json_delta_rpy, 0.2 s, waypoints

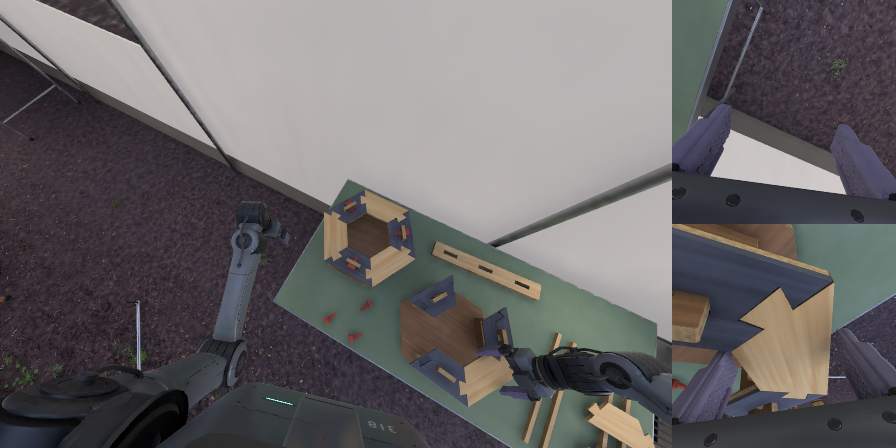R 141 -463 910, -25 34 -90, -81 -59 0, 94. L 410 284 876, 0 0 -100, 0 100 0, 94. Base. Camera 214 11 1655, 35 7 -93, 19 -98 0

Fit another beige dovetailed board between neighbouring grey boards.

{"right": {"position": {"x": 2.6, "y": -2.6, "z": 8.0}, "rotation": {"roll": 0.0, "pitch": 0.1, "yaw": 0.0}}}
